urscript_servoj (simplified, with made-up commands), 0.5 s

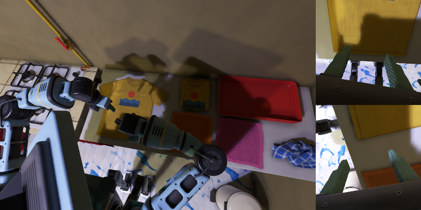R joints 124 45 -87 127 96 -93 -8, 398 -166 161, 0 0 -100, 100 0 0, 70. L joints 134 14 -87 90 104 -96 67, 488 13 243, 0 0 -100, -17 -99 0, 60. Torso joints 376. Base. Camera 302 -351 898, 33 16 -93, 17 -98 -11
right: servoj([2.1630, 0.7861, -1.5171, 2.2095, 1.6830, -1.6216, -0.1437])
right: rq_move(93)
left: servoj([2.3322, 0.2423, -1.5196, 1.5628, 1.8131, -1.6813, 1.1740])
left: rq_move(116)
set_torso([0.376])
set_base([0.000, 0.000, 0.0000])

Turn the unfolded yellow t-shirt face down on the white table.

right: servoj([2.1289, 0.7705, -1.5394, 2.2130, 1.6321, -1.6023, -0.1280])
right: rq_move(172)
left: servoj([2.2701, 0.3710, -1.5065, 1.7586, 1.7684, -1.6715, 0.9100])
left: rq_move(171)
set_base([0.000, 0.000, -0.0002])
